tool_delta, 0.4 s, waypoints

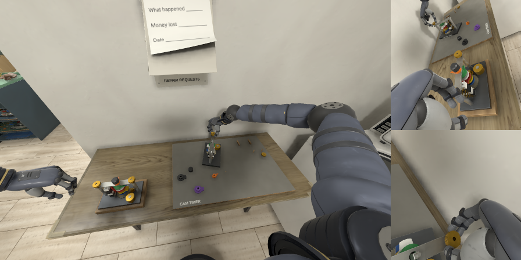R 108 522 584, 0 100 -1, -55 1 83, 21, tips 15 29 124, 24 64 126, 7 65 125, -10 43 56, -22 42 51. L -459 466 205, 6 100 3, -85 7 -53, 18, tips 15 -30 124, 24 -63 126, 6 -63 125, -10 -40 66, -21 -39 60. Base. Camera 1509, 0 65 76, 100 0 0

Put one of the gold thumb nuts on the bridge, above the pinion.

R501500501500501570485t501509497i499494499m500495498r500500500l500500500 L500500500500500500501t500500500i500500500m500499500r500500500l500500500
